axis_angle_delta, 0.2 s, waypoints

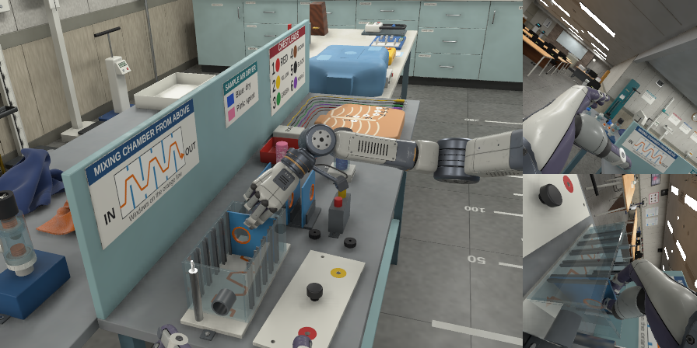R 636 -367 107, 63 -9 -77, 23 97 8, 0, tips 14 40 124, 21 52 126, 7 53 125, -10 43 56, -22 41 51. L 563 233 368, 35 -94 -3, -90 -32 -31, 96, tips 15 12 123, 21 -106 124, 4 -106 125, -13 -107 122, -28 -104 102. Base. Camera 501 525 674, 11 -89 -45, -99 -10 -4

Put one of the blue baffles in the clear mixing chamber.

right position: 0.0 0.0 0.1; rotation: 0.23 0.97 -0.08 0.1; thumb: -0.1 -0.1 0.0; index: 0.0 0.1 0.0; middle: 0.0 0.1 0.0; ring: 0.0 0.0 0.0; little: 0.1 0.0 0.0
left position: 0.0 0.0 0.0
base: 0.0 0.0 0.0
